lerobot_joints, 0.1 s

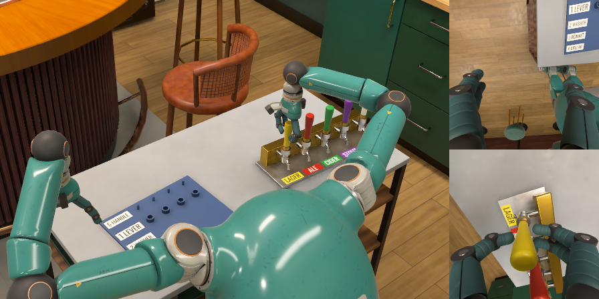R joints 98 87 -67 100 -81 91 -135, 503 -357 150, 1 -1 -100, 99 -16 1, 27, tips 0 -23 129, 12 20 131, -12 20 131. L joints 133 124 -75 123 -58 115 -56, 276 421 307, -1 -1 -100, 0 -100 1, 126, tips 0 75 145, 12 -74 147, -12 -74 147. Torso joints 415. Base. Camera -745 634 1335, 67 -41 -62, -50 -87 4
{"right_j1.pos": 97.8, "right_j2.pos": 87.1, "right_j3.pos": -66.9, "right_j4.pos": 99.7, "right_j5.pos": -80.8, "right_j6.pos": 91.2, "right_j7.pos": -134.6, "right_grip.pos": 21, "right_thumb_x.pos": 0.0, "right_thumb_y.pos": -23.5, "right_thumb_z.pos": 129.3, "right_index_x.pos": 11.5, "right_index_y.pos": 20.1, "right_index_z.pos": 131.2, "right_middle_x.pos": -11.5, "right_middle_y.pos": 20.5, "right_middle_z.pos": 131.1, "left_j1.pos": 133.4, "left_j2.pos": 124.3, "left_j3.pos": -75.0, "left_j4.pos": 122.6, "left_j5.pos": -58.1, "left_j6.pos": 115.5, "left_j7.pos": -56.0, "left_grip.pos": 100, "left_thumb_x.pos": 0.0, "left_thumb_y.pos": 75.1, "left_thumb_z.pos": 145.4, "left_index_x.pos": 11.5, "left_index_y.pos": -74.1, "left_index_z.pos": 146.5, "left_middle_x.pos": -11.5, "left_middle_y.pos": -74.1, "left_middle_z.pos": 146.5, "t1.pos": 414.6, "forward.pos": 0.0, "left.pos": 0.0, "turn_left.pos": 0.0}

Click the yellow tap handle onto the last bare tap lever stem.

{"right_j1.pos": 95.5, "right_j2.pos": 86.5, "right_j3.pos": -67.5, "right_j4.pos": 99.6, "right_j5.pos": -81.6, "right_j6.pos": 88.9, "right_j7.pos": -134.8, "right_grip.pos": 25, "right_thumb_x.pos": 0.0, "right_thumb_y.pos": -25.2, "right_thumb_z.pos": 129.3, "right_index_x.pos": 11.5, "right_index_y.pos": 24.0, "right_index_z.pos": 131.2, "right_middle_x.pos": -11.5, "right_middle_y.pos": 22.6, "right_middle_z.pos": 131.1, "left_j1.pos": 133.4, "left_j2.pos": 124.3, "left_j3.pos": -75.0, "left_j4.pos": 122.6, "left_j5.pos": -58.1, "left_j6.pos": 115.5, "left_j7.pos": -56.0, "left_grip.pos": 100, "left_thumb_x.pos": 0.0, "left_thumb_y.pos": 75.1, "left_thumb_z.pos": 145.4, "left_index_x.pos": 11.5, "left_index_y.pos": -74.1, "left_index_z.pos": 146.5, "left_middle_x.pos": -11.5, "left_middle_y.pos": -74.1, "left_middle_z.pos": 146.5, "t1.pos": 414.7, "forward.pos": 0.0, "left.pos": 0.0, "turn_left.pos": 0.0}
